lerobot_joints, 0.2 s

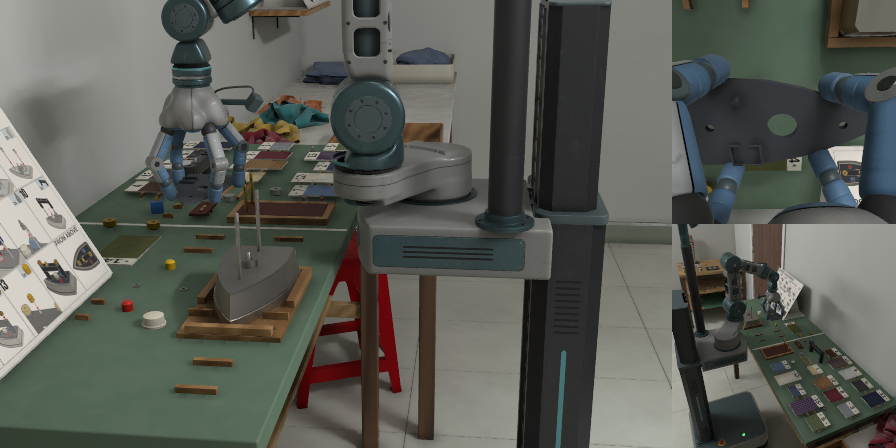R joints -56 48 -8 129 1 58 -37, 417 172 130, 1 -1 -100, 71 70 0, 98, tips 0 -70 158, 51 0 157, 0 47 157, -70 0 158. Torso joints 581. Base. Camera -12 1470 493, 15 -94 -31, -99 -15 -2
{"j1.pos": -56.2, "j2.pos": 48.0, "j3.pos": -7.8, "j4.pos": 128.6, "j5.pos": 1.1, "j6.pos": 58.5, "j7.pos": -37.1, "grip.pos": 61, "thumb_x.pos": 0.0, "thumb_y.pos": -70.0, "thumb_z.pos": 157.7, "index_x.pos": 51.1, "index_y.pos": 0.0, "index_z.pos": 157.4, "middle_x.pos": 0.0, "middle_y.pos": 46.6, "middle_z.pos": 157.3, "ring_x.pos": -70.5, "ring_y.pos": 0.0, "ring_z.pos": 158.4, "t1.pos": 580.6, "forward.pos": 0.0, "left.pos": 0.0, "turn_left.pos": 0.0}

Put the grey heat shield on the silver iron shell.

{"j1.pos": -62.8, "j2.pos": 46.3, "j3.pos": -9.6, "j4.pos": 124.3, "j5.pos": 0.8, "j6.pos": 65.0, "j7.pos": -28.5, "grip.pos": 52, "thumb_x.pos": 0.0, "thumb_y.pos": -57.0, "thumb_z.pos": 157.8, "index_x.pos": 30.1, "index_y.pos": 1.0, "index_z.pos": 152.4, "middle_x.pos": 1.0, "middle_y.pos": 24.6, "middle_z.pos": 151.3, "ring_x.pos": -50.5, "ring_y.pos": 1.0, "ring_z.pos": 158.4, "t1.pos": 580.6, "forward.pos": 0.0, "left.pos": 0.0, "turn_left.pos": 0.0}
